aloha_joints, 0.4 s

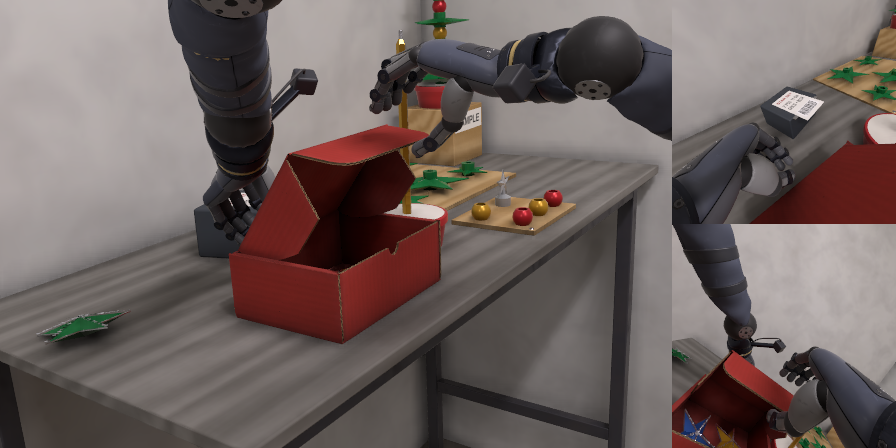R joints 5 15 -45 126 -44 -61 47, 497 -52 1020, 70 0 -72, 71 8 70, 50, tips 15 14 124, 21 79 125, 4 79 125, -12 80 122, -28 82 109. L joints 77 8 -115 49 91 -18 48, 694 -29 878, -7 -43 -90, -99 15 0, 5, tips 15 -37 125, 21 -57 126, 4 -56 125, -12 -57 121, -27 -59 110. Torso joints 776. Base. Camera -12 593 1148, 66 -69 -28, -73 -68 -6
[1.340, 0.137, -2.002, 0.849, 1.584, -0.309, 0.837, 0.05, 0.015, -0.037, 0.125, 0.021, -0.057, 0.126, 0.004, -0.056, 0.125, -0.012, -0.057, 0.121, -0.027, -0.059, 0.110, 0.092, 0.255, -0.782, 2.204, -0.769, -1.071, 0.819, 0.52, 0.015, 0.014, 0.124, 0.021, 0.079, 0.125, 0.004, 0.079, 0.125, -0.012, 0.080, 0.122, -0.028, 0.082, 0.109, 0.776, 0.000, 0.000, 0.000]

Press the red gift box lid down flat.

[1.357, 0.161, -2.020, 0.917, 1.466, -0.302, 0.975, 0.05, 0.015, -0.037, 0.125, 0.021, -0.056, 0.125, 0.004, -0.056, 0.125, -0.012, -0.057, 0.121, -0.027, -0.059, 0.110, 0.349, 0.214, -0.751, 2.124, -0.429, -1.297, 0.683, 0.52, 0.015, 0.014, 0.124, 0.021, 0.079, 0.125, 0.004, 0.080, 0.125, -0.012, 0.080, 0.122, -0.027, 0.082, 0.110, 0.775, 0.000, 0.000, 0.000]
